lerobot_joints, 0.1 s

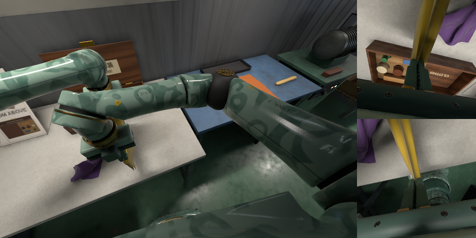R joints 87 -9 -87 94 -140 118 52, 337 120 957, 0 0 -100, 18 -98 0, 3. L joints 94 34 -91 96 104 -101 -75, 552 159 961, 24 5 -97, -18 98 1, 3. Torso joints 319. Base. Head -12 52. Camera 147 -15 1348, 60 -13 -79, -21 -98 0
{"right_j1.pos": 86.7, "right_j2.pos": -8.5, "right_j3.pos": -86.6, "right_j4.pos": 94.3, "right_j5.pos": -140.5, "right_j6.pos": 118.3, "right_j7.pos": 51.8, "right_grip.pos": 2, "left_j1.pos": 93.8, "left_j2.pos": 33.6, "left_j3.pos": -91.0, "left_j4.pos": 96.1, "left_j5.pos": 104.0, "left_j6.pos": -100.7, "left_j7.pos": -74.8, "left_grip.pos": 2, "t1.pos": 319.1, "forward.pos": 0.0, "left.pos": 0.0, "turn_left.pos": 0.0, "pan.pos": -12.0, "tilt.pos": 52.1}

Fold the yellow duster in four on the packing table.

{"right_j1.pos": 85.6, "right_j2.pos": -8.7, "right_j3.pos": -85.9, "right_j4.pos": 94.1, "right_j5.pos": -141.9, "right_j6.pos": 119.4, "right_j7.pos": 50.7, "right_grip.pos": 4, "left_j1.pos": 93.5, "left_j2.pos": 33.6, "left_j3.pos": -90.8, "left_j4.pos": 96.1, "left_j5.pos": 103.2, "left_j6.pos": -100.2, "left_j7.pos": -75.0, "left_grip.pos": 4, "t1.pos": 320.1, "forward.pos": -0.1, "left.pos": -0.1, "turn_left.pos": 0.0, "pan.pos": -12.0, "tilt.pos": 52.1}
